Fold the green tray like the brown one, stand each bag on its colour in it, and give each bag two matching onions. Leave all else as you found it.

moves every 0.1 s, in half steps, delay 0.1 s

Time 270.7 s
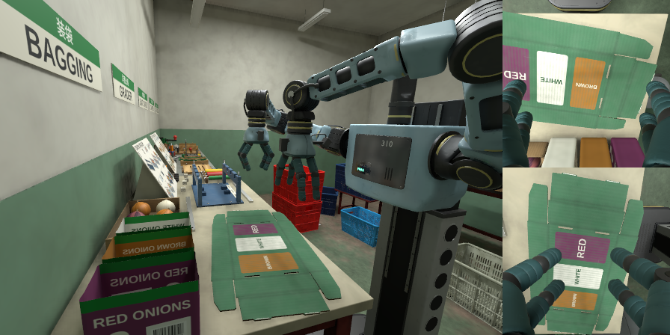C511 R504533445500600500594500533047t519469631i519531631m481531631r481469631e529495515 L530536390500600500533500406112t519566631i519434631m481434631r481566631e587465343

hold
hold
hold
hold
hold
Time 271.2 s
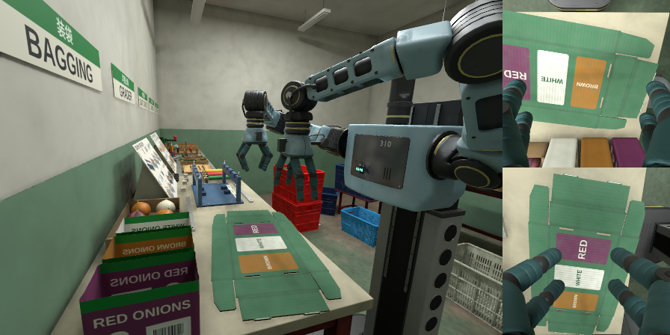C511 R503534445500600500594500533047t519469631i519531631m481531631r481469631e529495515 L529536390500600500533500406112t519566631i519434631m481434631r481566631e587465343

R500514479503500488500 L502522501500502500500
R499532454509500476500 L501548502500506500500
R495556417517500457500 L499588504500510500500e468528501
R490574391520500445500 L495620505500512500500e457538506
R492576391520500445500 L495646505502516501500e447548512
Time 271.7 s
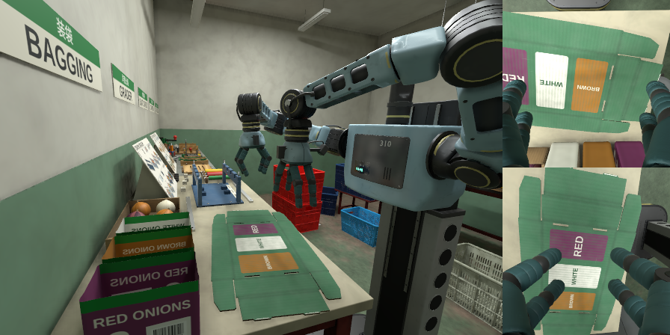C511 R502538439511599504594488533047t519469631i519531631m481531631r481469631e525496506 L529542391500600499531499405112t519566631i519434631m481434631r481566631e585467343

R495564409517500455500 L496654507502516501500e444554515
R501540444510500472500 L498644508501516502500
R504520472 L500626508499514502500e450564508
L500598506e461562497
L501574504e471554494
